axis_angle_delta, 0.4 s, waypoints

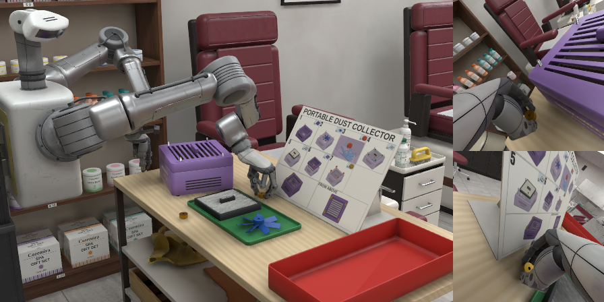R 683 -155 16, 0 0 -100, 44 -90 0, 18, tips 16 33 133, 26 65 135, 7 70 136, -11 47 60. L 442 206 48, 0 0 -100, -58 -81 0, 17, tips 16 -34 134, 26 -67 135, 7 -67 135, -11 -46 60. Base. Camera -277 -1427 669, 52 80 -31, 84 -55 -1

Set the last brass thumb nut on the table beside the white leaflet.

right position: -0.1 0.0 0.0; rotation: 0.14 0.40 0.90 0.1; gripper: 3.1; thumb: -0.1 -0.7 0.0; index: 0.0 0.8 0.0; middle: 0.0 0.7 0.0; ring: 0.0 -0.2 0.5
left position: -0.1 0.0 -3.0; rotation: 0.00 0.01 1.00 8.8; gripper: 0.2; thumb: -0.2 -1.2 -0.4; index: -0.1 0.4 -0.1; middle: 0.0 0.6 -0.2; ring: 0.0 0.1 0.1
base: 0.0 0.0 0.0
